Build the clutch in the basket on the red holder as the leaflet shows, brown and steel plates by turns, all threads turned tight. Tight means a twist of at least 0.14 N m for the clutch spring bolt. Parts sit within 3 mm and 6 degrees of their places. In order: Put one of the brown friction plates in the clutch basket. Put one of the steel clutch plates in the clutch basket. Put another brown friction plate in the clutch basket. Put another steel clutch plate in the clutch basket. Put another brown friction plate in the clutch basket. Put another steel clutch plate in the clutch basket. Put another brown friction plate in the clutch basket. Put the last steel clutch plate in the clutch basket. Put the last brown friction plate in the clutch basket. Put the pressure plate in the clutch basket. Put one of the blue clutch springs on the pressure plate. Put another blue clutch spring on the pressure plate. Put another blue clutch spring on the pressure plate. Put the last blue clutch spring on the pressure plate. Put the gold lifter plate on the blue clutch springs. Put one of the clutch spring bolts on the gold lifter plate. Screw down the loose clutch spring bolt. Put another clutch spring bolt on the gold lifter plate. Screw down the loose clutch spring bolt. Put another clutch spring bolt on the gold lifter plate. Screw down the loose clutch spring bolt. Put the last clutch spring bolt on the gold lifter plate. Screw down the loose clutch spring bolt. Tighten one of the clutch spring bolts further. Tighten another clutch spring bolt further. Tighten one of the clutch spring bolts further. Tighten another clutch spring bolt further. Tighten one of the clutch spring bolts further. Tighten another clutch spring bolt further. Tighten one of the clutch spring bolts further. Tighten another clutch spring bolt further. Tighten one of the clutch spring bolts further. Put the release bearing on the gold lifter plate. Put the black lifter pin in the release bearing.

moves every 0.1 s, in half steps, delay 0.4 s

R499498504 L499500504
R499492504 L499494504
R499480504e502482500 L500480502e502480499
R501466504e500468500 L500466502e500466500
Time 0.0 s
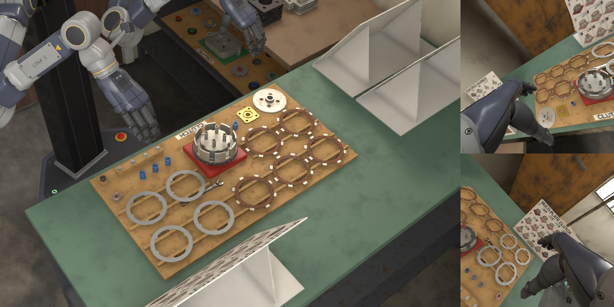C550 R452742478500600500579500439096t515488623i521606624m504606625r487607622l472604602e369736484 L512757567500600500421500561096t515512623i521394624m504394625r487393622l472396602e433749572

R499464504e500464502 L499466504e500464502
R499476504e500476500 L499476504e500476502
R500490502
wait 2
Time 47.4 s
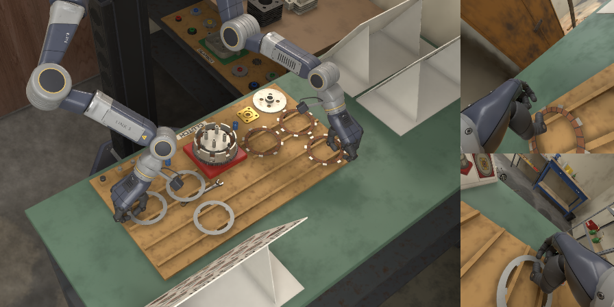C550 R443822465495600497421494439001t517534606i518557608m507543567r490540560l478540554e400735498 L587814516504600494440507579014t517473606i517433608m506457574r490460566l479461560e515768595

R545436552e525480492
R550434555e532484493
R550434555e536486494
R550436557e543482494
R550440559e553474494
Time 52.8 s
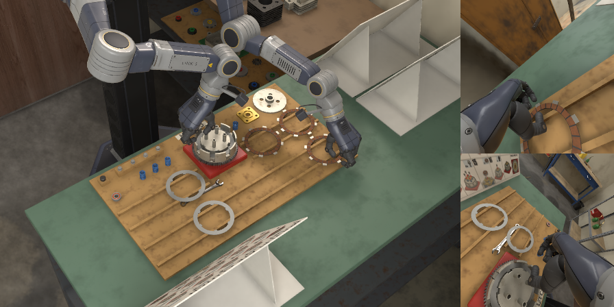C550 R487794512508599509422512439013t517527607i518566607m506544574r490540566l479539559e438710498 L587821516504600494440507579014t517473606i517433608m506457574r490460566l479461560e514769595

Lt501501502
hold
R498500500
hold
hold
R500500500
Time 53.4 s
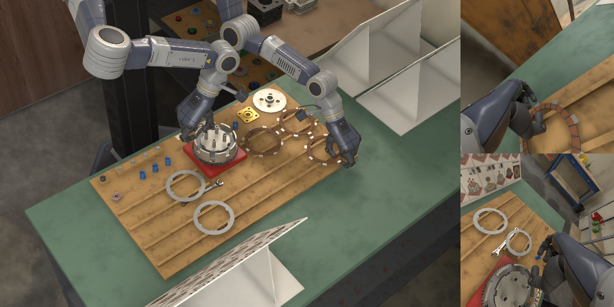C550 R486790510507599509424512436013t517527607i518566607m506544574r490540566l479539559e437709498 L587821516504600494440507579013t517473606i517433608m506457574r490460566l479461560e514768594

hold
R492502475498486501500 Lt501495501i501505500
R478504427496460501500
R468510394494444501500e435472478 Lt501496500i501505500
R464518384494440501500e432472482 Lt500498500i500505500
R465524387494438501500e430480485 Li500505500
R467526389492440500500e427486489 Lt500501501i500501500
R467526389492440500500e432496492 Lt501500499i501502498r500500499l500499499
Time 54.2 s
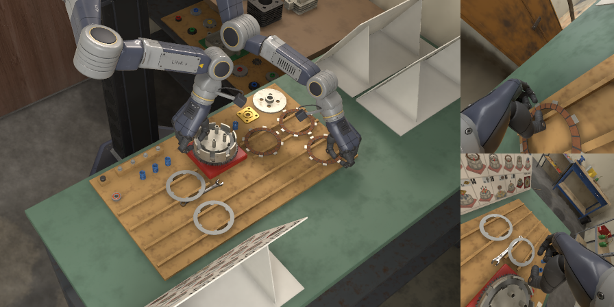C550 R484790503506599509434510426013t517527607i518566607m506544574r490540566l479539559e432707496 L587821516504600494440507579008t517470606i518437608m506457574r490460566l479461560e514768594

R467526389492440500500 Lt501498499i501504497m500500497r500500497l500500498
R468526400492444498500e431524498 Lt501496498i501506497l501500497
R471522415494452499500e436530501 Lm500500497r500500497l501499497
R481514440494468499500e465520502 Lt501495498i501508497m500500497r500500497l501499497
R494504474497486497500 Lm500500497r500500497
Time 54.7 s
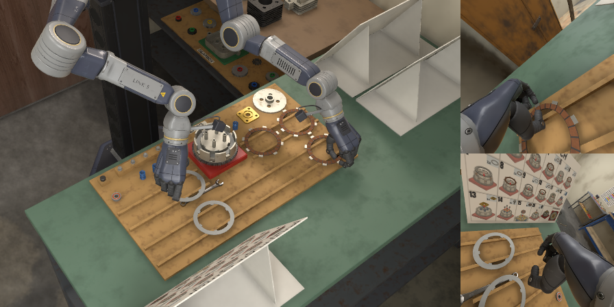C550 R474798467500600504491504401013t517527607i518566607m506544574r490540566l479539559e413702492 L587822516504600494440507579006t517469606i518440608m506457574r490460566l479461559e514768594

Lm500500497r500500497l500500498
hold
Lm500500497r500499497l500500498
hold
Lm500500497l500499498
